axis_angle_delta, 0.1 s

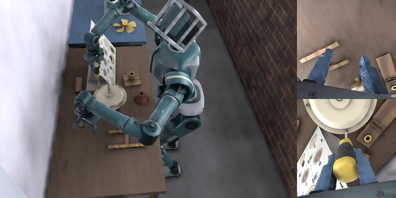R 477 -39 263, 0 0 -100, 63 78 0, 29. L 455 391 282, 0 -1 -100, 81 -58 1, 46. Base. Camera 221 1126 1371, -3 -64 -76, -100 1 3

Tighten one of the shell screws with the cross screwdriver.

right position: -0.1 0.1 -0.2; rotation: 0.02 -0.03 -1.00 15.5; gripper: 0.0
left position: 0.1 0.0 -0.1; rotation: -0.06 1.00 0.06 0.1
base: 0.0 0.0 0.0
